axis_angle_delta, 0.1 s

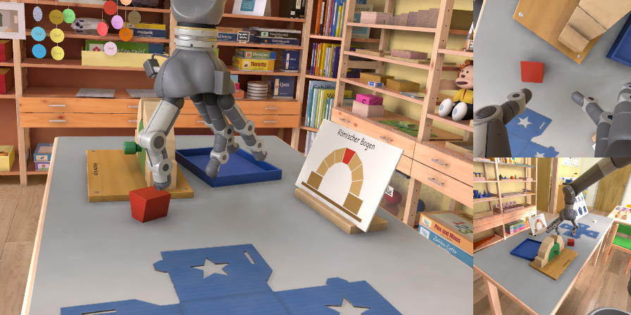R 616 -42 818, -1 0 -100, 76 65 -1, 74, tips 0 -50 176, 30 123 159, 0 47 178, -30 124 157. Base. Camera 596 -748 1041, 12 95 -28, 99 -11 7

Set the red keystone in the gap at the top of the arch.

position: -0.5 0.0 0.6; rotation: 0.78 0.63 0.00 0.5; gripper: 7.4; thumb: 0.0 0.0 0.1; index: 0.0 0.3 -0.3; middle: 0.0 0.0 0.0; ring: 0.0 0.0 0.0
base: 0.0 0.0 0.0
